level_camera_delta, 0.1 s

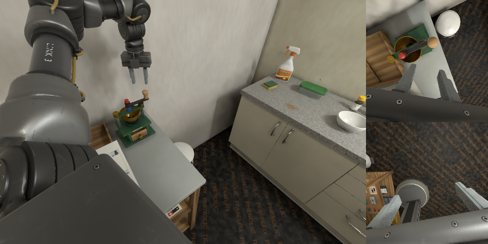R 584 361 18, 0 100 0, 74 0 -67, 110. L -191 381 658, -4 100 -3, 100 4 0, 44. Base. Head 42 44. Camera 1526, 0 70 72, 100 0 0

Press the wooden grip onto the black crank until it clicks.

done
